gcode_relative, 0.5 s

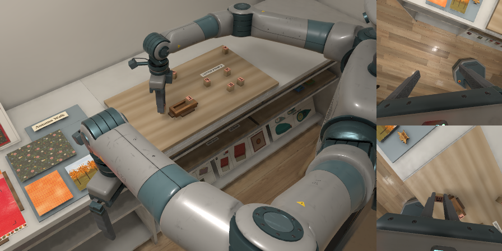R 681 -7 111, 1 0 -100, 34 -94 0, 25. L 491 485 289, 0 0 -100, 0 -100 0, 128. Camera 182 791 996, 30 -62 -73, -90 -43 -1

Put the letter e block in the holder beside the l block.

T1 G91 G1 X-27.4 Y-79.8 Z-10.4 A-0.2 B-0.2 C31.6 S16.9
